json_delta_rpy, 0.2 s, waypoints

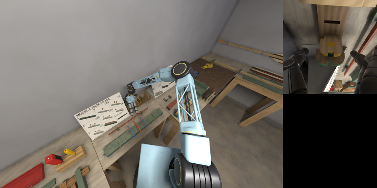R 593 441 71, -21 22 -95, -70 -72 -1, 129, tips 0 -77 176, 30 125 157, 0 75 178, -30 125 157. Base. Camera 18 214 951, 66 9 -74, 13 -99 0

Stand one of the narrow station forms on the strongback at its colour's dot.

{"arm": {"position": {"x": -2.5, "y": -2.2, "z": 1.8}, "grip": 0.78, "thumb": {"thumb_x": 0.0, "thumb_y": 5.5, "thumb_z": 0.0}, "index": {"index_x": 0.0, "index_y": -0.1, "index_z": 0.1}, "middle": {"middle_x": 0.0, "middle_y": -7.1, "middle_z": 0.0}, "ring": {"ring_x": 0.0, "ring_y": -0.1, "ring_z": 0.1}}, "base": {"forward": 0.2, "left": 0.0, "turn_left": 0.0}}
